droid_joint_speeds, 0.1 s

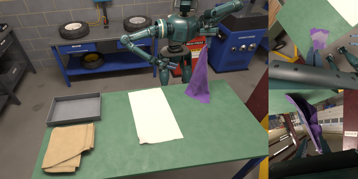R joints 29 84 -75 134 -111 -28 164, 362 -159 993, 64 77 1, -77 64 -1, 37. L joints 137 14 -107 89 -64 81 14, 464 15 1215, 35 0 -93, -76 -58 -29, 3. Torso joints 406. Base. Camera 1434 -639 1823, -72 8 -69, 16 99 -5

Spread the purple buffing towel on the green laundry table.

[0.00, 0.00, 0.00, 0.00, 0.00, 0.00, 0.00, 0.66, 0.11, 0.02, 0.01, 0.16, 0.10, -0.03, 0.56, 0.99, 0.000, 0.000, 0.000, 0.00]
